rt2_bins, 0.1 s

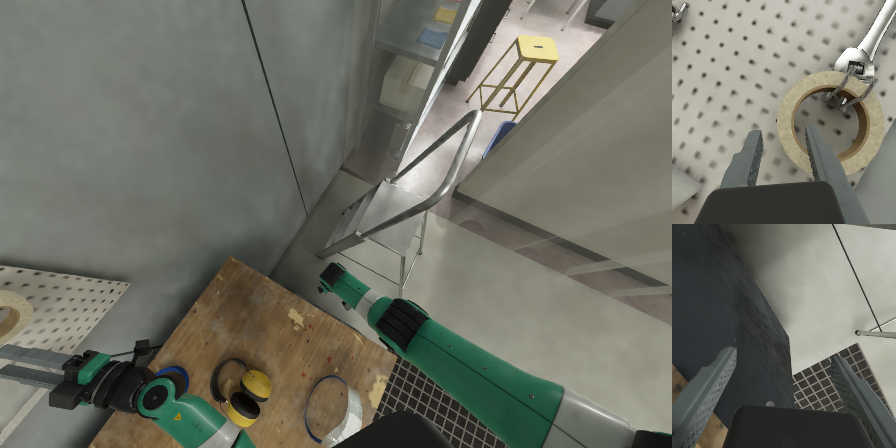R 331 -55 -13, 0 0 -100, 0 -100 0, 80. L 412 505 412, 63 73 28, 50 -65 58, 36. Camera 251 -24 846, 33 -15 -93, -43 -90 0

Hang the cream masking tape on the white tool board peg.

0 128 128 128 128 128 128 0 122 123 127 128 128 129 13
